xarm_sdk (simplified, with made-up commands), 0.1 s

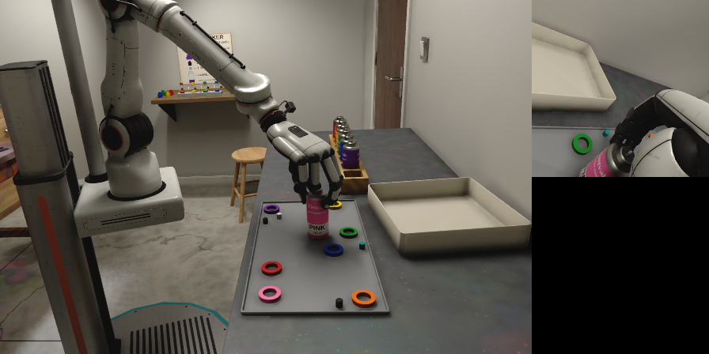R 483 -386 105, 7 -11 -99, 53 -84 13, 44, tips 22 33 176, 34 99 178, 9 99 178, -14 57 89, -30 56 81. Base. Camera 142 -1244 517, 23 90 -36, 96 -27 -6
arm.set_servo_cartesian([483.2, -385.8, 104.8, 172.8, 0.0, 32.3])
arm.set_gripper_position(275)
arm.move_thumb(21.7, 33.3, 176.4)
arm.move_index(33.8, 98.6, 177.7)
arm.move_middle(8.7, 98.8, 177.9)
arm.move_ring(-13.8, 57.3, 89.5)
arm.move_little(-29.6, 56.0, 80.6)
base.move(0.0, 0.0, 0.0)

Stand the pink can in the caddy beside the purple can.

arm.set_servo_cartesian([484.0, -384.7, 108.1, 172.8, 0.0, 32.3])
arm.set_gripper_position(183)
arm.move_thumb(23.3, 51.8, 172.5)
arm.move_index(32.9, 91.4, 176.1)
arm.move_middle(8.1, 89.5, 175.0)
arm.move_ring(-13.8, 57.8, 85.4)
arm.move_little(-28.9, 56.7, 77.7)
base.move(0.0, -0.2, 0.0)
